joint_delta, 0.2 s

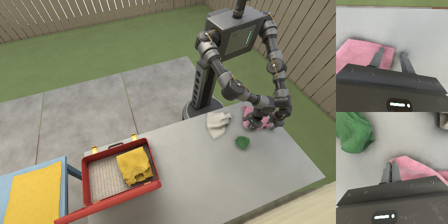R joints 77 10 -103 64 -71 -6 62, 574 -122 54, 0 0 -100, -99 11 0, 4. L joints 72 -18 -145 17 -52 38 37, 630 55 15, 0 0 -100, 94 -34 0, 46. Torso joints 806. Base. Camera 856 -908 1146, -52 24 -82, 46 89 -3

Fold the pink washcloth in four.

R500499500497499502500497 L497502508499500490495500 B500500500
